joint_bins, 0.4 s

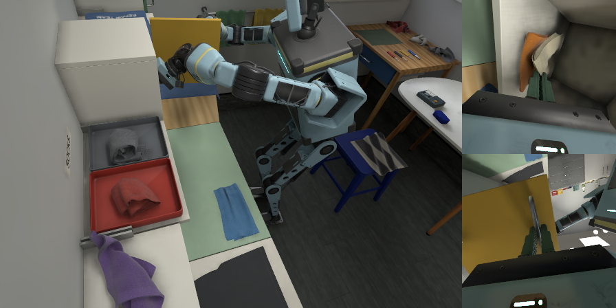R joints 75 46 -39 108 130 -62 -51, 453 -99 390, -10 98 -18, -99 -10 0, 10. L joints 133 12 -113 79 55 -66 0, 708 72 357, 82 14 -56, 55 9 83, 3. Torso joints 443. Base. Camera 574 979 1012, -17 -64 -75, -98 15 10

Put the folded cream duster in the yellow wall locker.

128 128 128 128 128 128 128 0 127 128 129 128 130 127 128 8 128 128 128 128
